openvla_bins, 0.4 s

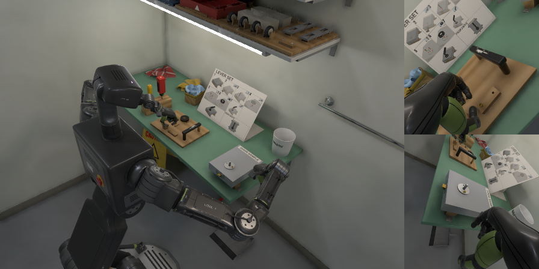R 251 221 1375, -3 77 63, -25 -62 74, 40, tips 15 9 125, 15 85 125, 6 44 74, -10 40 66, -21 39 59. L -189 -50 1785, -1 77 64, -89 28 -35, 7, tips 17 -31 107, 18 -63 108, 7 -44 74, -10 -40 66, -22 -39 60. Base. Camera 1147, 4 -78 -63

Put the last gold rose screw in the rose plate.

128 128 128 128 128 128 108 128 128 128 128 128 128 128 128 128 128 128 128 128 128 128 127 136 134 128 128 128 17 128 128 128 128 128 128 128 128 128 128 128 128 128 128 128 128 128 128
